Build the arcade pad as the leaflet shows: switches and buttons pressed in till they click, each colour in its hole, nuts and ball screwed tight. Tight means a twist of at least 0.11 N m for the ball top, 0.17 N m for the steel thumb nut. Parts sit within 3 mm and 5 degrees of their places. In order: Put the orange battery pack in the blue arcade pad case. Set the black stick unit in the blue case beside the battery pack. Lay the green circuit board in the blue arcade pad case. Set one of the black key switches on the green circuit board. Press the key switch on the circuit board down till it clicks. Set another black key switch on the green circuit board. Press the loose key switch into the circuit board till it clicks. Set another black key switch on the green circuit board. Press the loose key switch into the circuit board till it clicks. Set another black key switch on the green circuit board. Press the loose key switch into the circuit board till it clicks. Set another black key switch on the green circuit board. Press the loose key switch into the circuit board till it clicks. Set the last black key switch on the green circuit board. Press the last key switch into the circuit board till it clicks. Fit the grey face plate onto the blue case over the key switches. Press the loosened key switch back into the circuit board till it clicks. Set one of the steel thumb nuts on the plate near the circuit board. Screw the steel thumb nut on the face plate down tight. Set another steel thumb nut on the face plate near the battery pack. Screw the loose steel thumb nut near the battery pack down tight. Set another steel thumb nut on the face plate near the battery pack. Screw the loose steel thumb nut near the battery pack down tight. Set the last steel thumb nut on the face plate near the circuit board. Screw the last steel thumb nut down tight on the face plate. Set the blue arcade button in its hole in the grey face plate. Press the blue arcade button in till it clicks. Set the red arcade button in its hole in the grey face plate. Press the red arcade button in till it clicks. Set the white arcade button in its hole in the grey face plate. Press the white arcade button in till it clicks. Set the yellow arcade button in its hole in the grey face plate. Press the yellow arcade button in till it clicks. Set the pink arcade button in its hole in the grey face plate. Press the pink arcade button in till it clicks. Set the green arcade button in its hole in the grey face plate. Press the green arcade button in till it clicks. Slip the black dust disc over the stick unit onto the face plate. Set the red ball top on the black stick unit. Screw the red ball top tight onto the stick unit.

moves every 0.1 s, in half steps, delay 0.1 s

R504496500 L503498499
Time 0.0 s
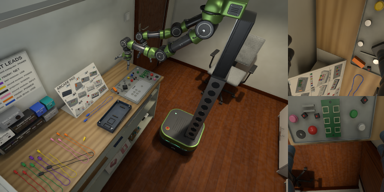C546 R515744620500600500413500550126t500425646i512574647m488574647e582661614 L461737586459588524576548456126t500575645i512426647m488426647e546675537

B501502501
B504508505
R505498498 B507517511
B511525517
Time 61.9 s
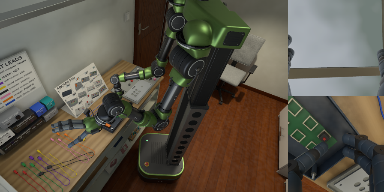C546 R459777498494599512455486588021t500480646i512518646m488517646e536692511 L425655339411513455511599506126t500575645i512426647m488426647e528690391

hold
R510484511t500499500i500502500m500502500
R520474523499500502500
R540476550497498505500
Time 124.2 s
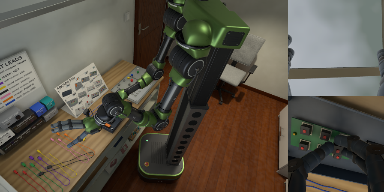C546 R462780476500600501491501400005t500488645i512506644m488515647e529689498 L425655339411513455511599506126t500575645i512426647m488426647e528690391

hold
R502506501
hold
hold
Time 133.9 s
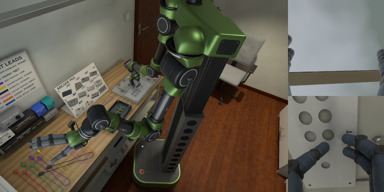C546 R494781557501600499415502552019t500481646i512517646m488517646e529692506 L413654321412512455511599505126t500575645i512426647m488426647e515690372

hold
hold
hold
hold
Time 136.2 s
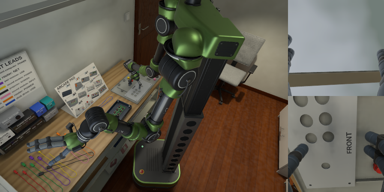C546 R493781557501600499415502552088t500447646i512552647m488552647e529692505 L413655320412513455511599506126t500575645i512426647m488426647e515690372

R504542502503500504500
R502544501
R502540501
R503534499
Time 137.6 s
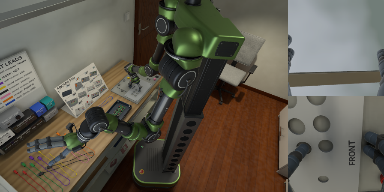C546 R494791557500600501415499552083t500449646i512549647m488549647e526691508 L413655320412513455511599506126t500575645i512426647m488426647e515690372

Rt500519498i500486499m500486499
R503500499t500515498
R503500499501498503500t500509500i500492500m500492500
R503500499t500508500i500491500m500491500
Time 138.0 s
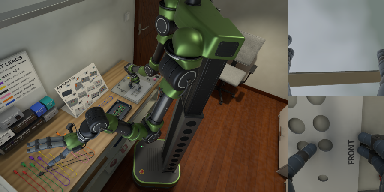C546 R494790557500600501415499552060t500462645i512539646m488539646e526691508 L413655320412513455511599506126t500575645i512426647m488426647e515690372

R503498499502500505500t500509499
R504494497504500506500m500491499
R505492498505500509500t500506499i500493499m500494499
R505490498505500509500t500504500i500495499m500495499
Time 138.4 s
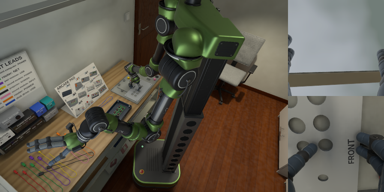C546 R494790557498600502415497552060t500462645i512539647m488539647e528691507 L413655320412513455511599506126t500575645i512426647m488426647e515690372

R505490498505500509500t500502500i500496499m500497499
R504492497t500500501i500501500m500500499
R503494499503500504500t500494501i500506501m500505501
hold
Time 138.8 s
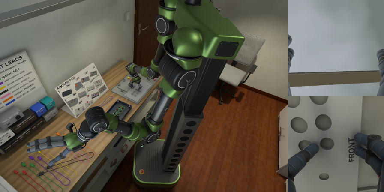C546 R494788557494600504415493552055t500464645i512536646m488536646e531692504 L413654320412513455511599506126t500575645i512426647m488426647e515690372

Rt500496500i500503500
hold
Rt500498500i500501500m500502500
R500490496500490500500t500490500i500510500m500510500
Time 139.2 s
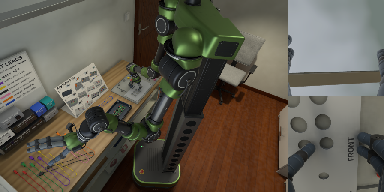C546 R494788557493600505415492552065t500458646i512541647m488540647e531692503 L413655320412513455511599506126t500575645i512426647m488426647e515690372

R498476490500478500500t500482500i500518500m500518500
R495472482499450497500t500476500i500522500m500524500
R491478472500424496500i500518500m500519500
R487488463500398496500t500488499i500513499m500512499
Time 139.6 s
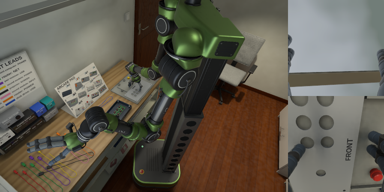C546 R493785555493600503408492538105t500438646i512560647m488561648e532692501 L413654320412513455511599506126t500575645i512426647m488426647e515690372

R486494456501384494500
R484496455501376494500
R485498453501374494500t500499500i500501500
R485498453501376494500
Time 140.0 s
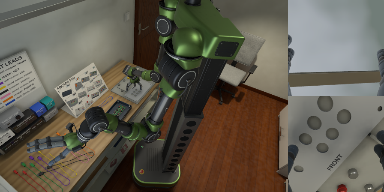C546 R491784548495600500403496477121t500430645i512569646m488568647e537693495 L413655320412513455511599506126t500575645i512426647m488426647e515690372

R486498456503384495500
R488498464504400495500
R491500472504422497500
R495500482501448498500
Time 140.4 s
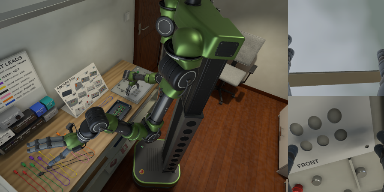C546 R489784542499600499434499425122t500430645i512569647m488568647e545693490 L413655320412513455511599506126t500575645i512426647m488426647e515690372

R498500490500472500500
hold
hold
hold
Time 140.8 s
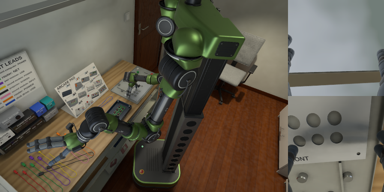C546 R488784540500600500448500415122t500430645i512569647m488568647e548692488 L413655320412513455511599506126t500575645i512426647m488426647e515690372

R503512499
R503524499499500502500
R503530499
R502530501
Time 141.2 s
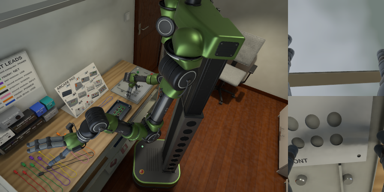C546 R488786540500600499448499415122t500430645i512569647m488568647e548692489 L413655320412513455511599506126t500575645i512426647m488426647e515690372

R502528501
R502524501
R502518501
hold
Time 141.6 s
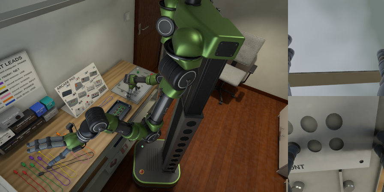C546 R488790540499600499448499415122t500430645i512569647m488568647e546693489 L413655320412513455511599506126t500575645i512426647m488426647e515690372

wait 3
Rm500501500
Rt500504500i500496500m500496500
Rt500505500i500495500m500495500
Rt500505500i500495500
Rt500506502i500496501m500496501
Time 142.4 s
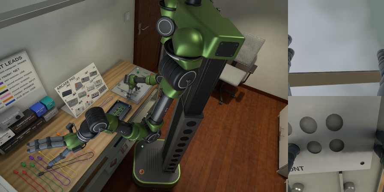C546 R488791540499600499448499415117t500432645i512567646m488566646e546693490 L413655320412513455511599506126t500575645i512426647m488426647e515690372

Rt500517504i500488503m500488503
Rt500527504i500480504m500480504
Rt500524503i500482503m500482503
Rt500519502i500485502m500485502
Rt500513502i500489502m500489502
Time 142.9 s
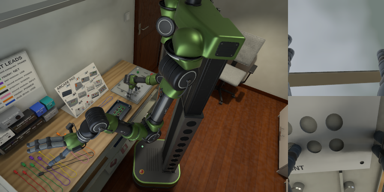C546 R488791540499600500448499415111t500436646i512564647m488564647e546693490 L413655320412513455511599506126t500575645i512426647m488426647e515690372

Rt500507501i500493501m500493501
Rt500504501i500496501m500496501
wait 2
R503500499
hold
R503496499501500503500
R503496499502500505500
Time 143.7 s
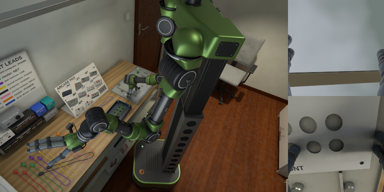C546 R488791540499600499448499415114t500434645i512565647m488565647e546693490 L413655320412513455511599506126t500575645i512426647m488426647e515690372

R503494499
R503492499504500506500
R503492499504500506500t500506502
R503492499504500506500t500505501
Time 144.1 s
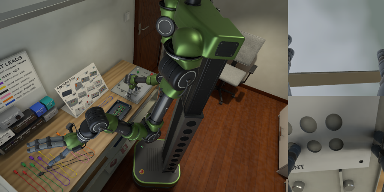C546 R488790540497600500448499415111t500435646i512564647m488563647e547692489 L413655320412513455511599506126t500575645i512426647m488426647e515690372

R503494499504500506500t500505501i500497500m500498500
R503494499502500505500t500505500i500497500m500497500
Rt500505500i500496500m500496500
R502496501501500503500t500495499i500503499m500503499
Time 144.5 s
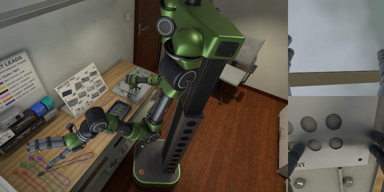C546 R488789539494600502448499415102t500441647i512560648m488560648e550692488 L413655320412513455511599506126t500575645i512426647m488426647e515690372

hold
hold
hold
hold
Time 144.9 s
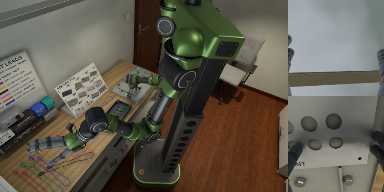C546 R488789540493600503448499415108t500437646i512562647m488562647e550692487 L413655320412513455511599506126t500575645i512426647m488426647e515690372

R502500501499500497500t500494500i500506500m500506500
R501500503496500494500
R499500502494500493500
R498498504494500490500
hold
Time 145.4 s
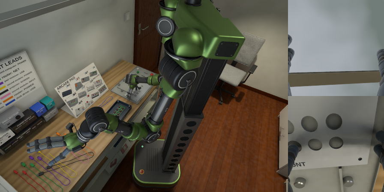C546 R488789540495600502448499415120t500431646i512568647m488568647e549692488 L413655320412513455511599506126t500575645i512426647m488426647e515690372

R501500503496500494500
R502506501497500496500
R502510501
R502514501
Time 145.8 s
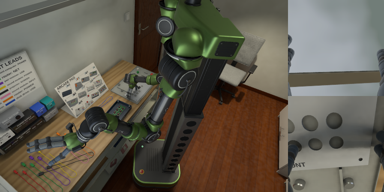C546 R488789540499600499448499415121t500430646i512568647m488568647e547693489 L413655320412513455511599506126t500575645i512426647m488426647e515690372

R502516501
R502518501
R502518501501500498500
R500520500
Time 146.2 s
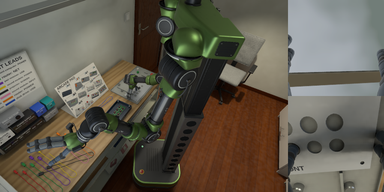C546 R488791540499600499448499415121t500430646i512568647m488568647e545693490 L413655320412513455511599506126t500575645i512426647m488426647e515690372

R503522499t500501500
R503524499t500501499
hold
Rt500501500
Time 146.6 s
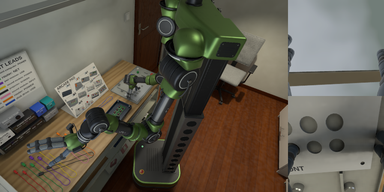C546 R488791540499600499448499415122t500430645i512569646m488569646e545693490 L413655319412513455511599506126t500575645i512426647m488426647e515690372

hold
hold
Rt500507501i500494500m500494500
R503522499
hold
